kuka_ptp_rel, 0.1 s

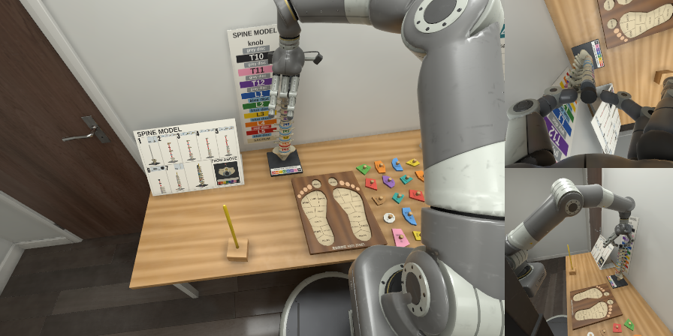R joints 91 51 46 65 -62 92 -159, 320 -626 373, 0 0 -100, 13 99 0, 36, tips 0 -31 158, 30 124 157, 0 29 160, -30 124 157. Torso joints 853. Base. Camera 310 97 858, 14 -62 -77, -99 -13 -8

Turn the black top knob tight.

PTP_REL {A1 -0.07, A2 0.00, A3 -0.12, A4 -0.05, A5 0.10, A6 -0.02, A7 0.64}
GRIP(27.9)
SET_thumb({thumb_x 0.0, thumb_y 1.5, thumb_z 0.0})
SET_middle({middle_x 0.0, middle_y -1.5, middle_z 0.0})
